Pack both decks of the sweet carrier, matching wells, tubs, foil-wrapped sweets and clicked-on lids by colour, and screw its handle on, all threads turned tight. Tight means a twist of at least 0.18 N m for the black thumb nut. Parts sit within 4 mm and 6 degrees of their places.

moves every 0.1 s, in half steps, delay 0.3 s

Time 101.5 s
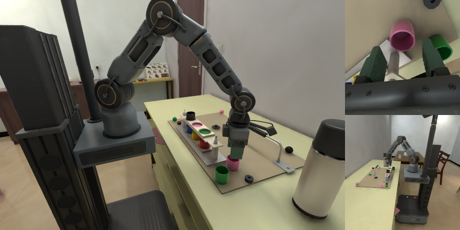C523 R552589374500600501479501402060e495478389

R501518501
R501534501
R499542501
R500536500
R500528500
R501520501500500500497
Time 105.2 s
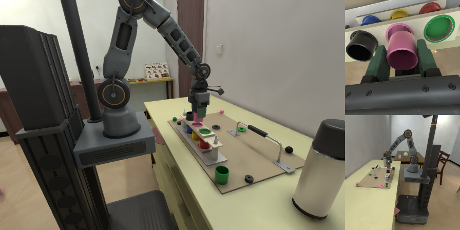C523 R526571423500600500531500405045e469461409

hold
hold
R501502499
R500506497
R500508497501498499500
R499510499
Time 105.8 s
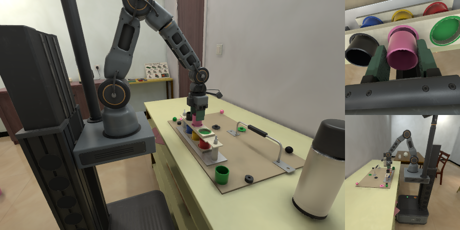C523 R525575423500600500531500405045e471462410

R500510500500500500500
R500512500
R500510500
R500510500500500500510
R500508500
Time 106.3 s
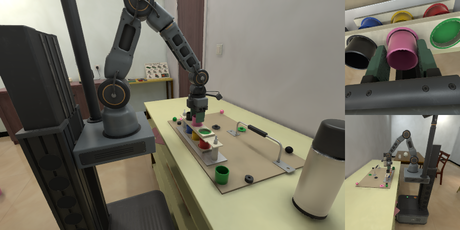C523 R525577423500600500531500405045e472463410

hold
hold
hold
hold
hold
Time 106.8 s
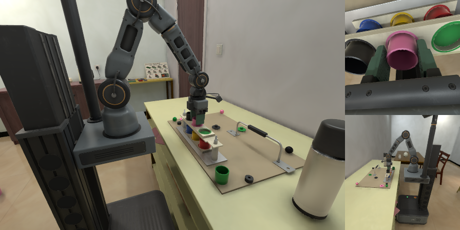C523 R526579423500600500531500405049e474463410

hold
R500482500
R501464499500500500505
R503458494
R504462484
R509468456
R513474427
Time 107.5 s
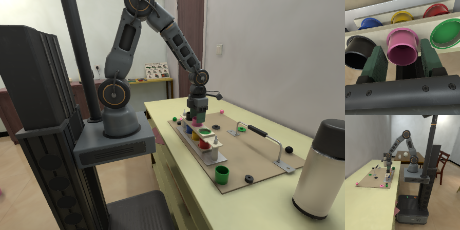C523 R526575423500600500531500405055e471462410

R520484400
R522490386
R522496378
R523500376
R523508376
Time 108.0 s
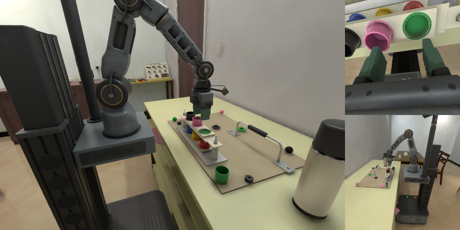C523 R528568409500600501531501405060e467460404

R522518378
R521538385
R520556395
R516574422
R510582449
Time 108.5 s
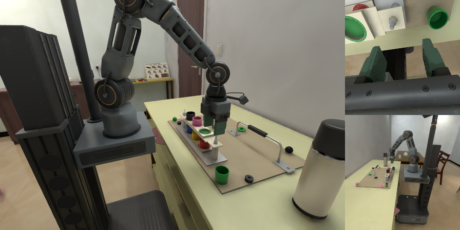C523 R534568377500600501531501405060e473463394

R505572477
R501550493
R500526500
hold
hold
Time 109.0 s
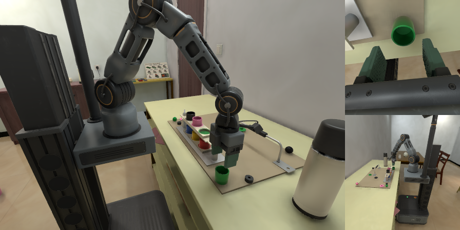C523 R538586359500600501531501405060e487473382

hold
R500516500
R501534501
R501542501
R501538501
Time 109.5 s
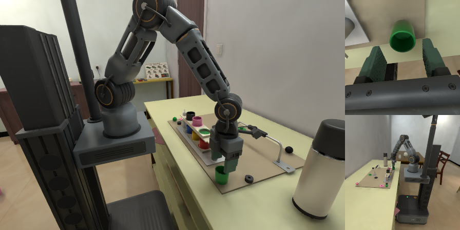C523 R538589359500600500531500405060e488475382

R500528500
R500520500500500500497
R500512500
hold
R500500500501500499497
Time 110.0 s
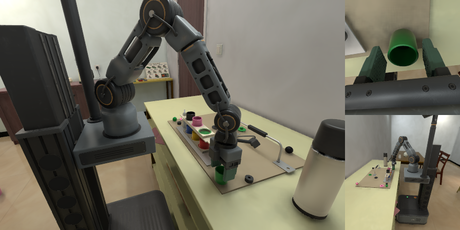C523 R538598359500600500531500405060e493480380

hold
R499500499500500500497
hold
R500500500500500500497
hold
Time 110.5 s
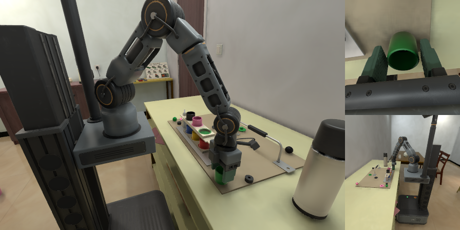C523 R538600359501600501531501405054e494481379

R500500500500500500497
hold
R500500500500500500497
hold
hold
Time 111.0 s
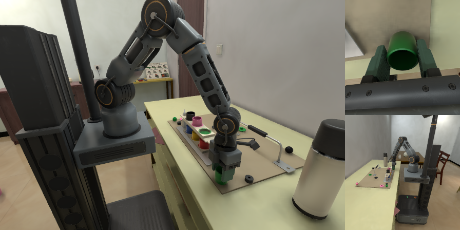C523 R538600359500600501531500405045e494481379

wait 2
R500484500
R499462501
R497434506
R495412511
R488400524
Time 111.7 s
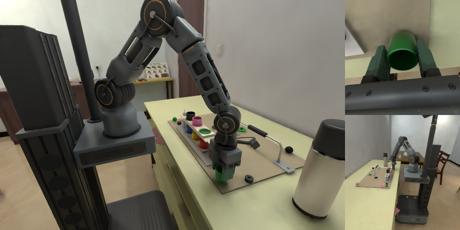C523 R538597359500600501531500405045e493480379

R479402540
R469418562
R464438582
R469464597
R478484608
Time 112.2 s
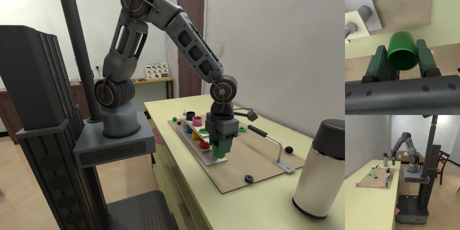C523 R534574366501600500531500405045e479467387

R495500613500500500500
R507508612
R516516597
R519524576
R513530545
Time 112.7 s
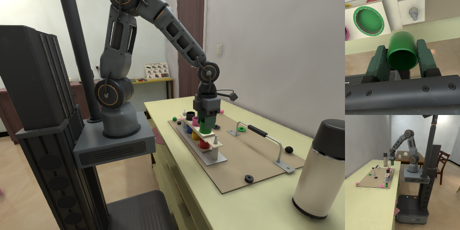C523 R529568392501600500531499405045e467460399

R505532518
R502522504
hold
hold
hold
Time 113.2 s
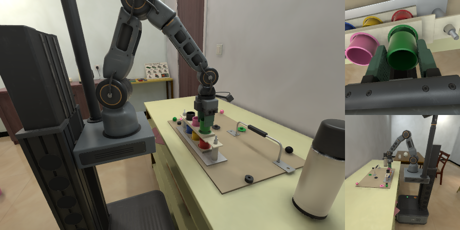C523 R531574406501600500531500405045e473463404

hold
R499502499
R500506497501500501500
R500508497
R500510500
R499510499
R500512500
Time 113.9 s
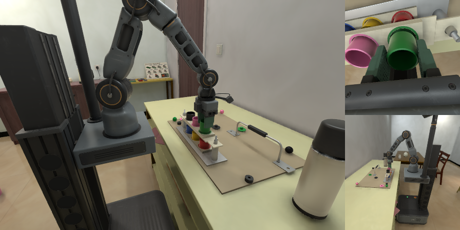C523 R532575405501600501531500405045e475463404

R500512500
R500510500500500500510
R500506500
hold
R500500500
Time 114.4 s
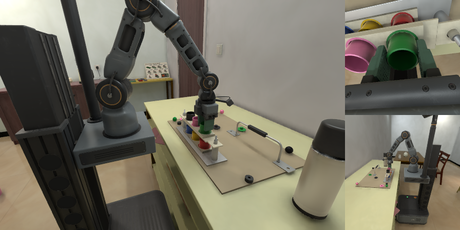C523 R532578405500600501531501405045e477464404

hold
hold
hold
hold
hold
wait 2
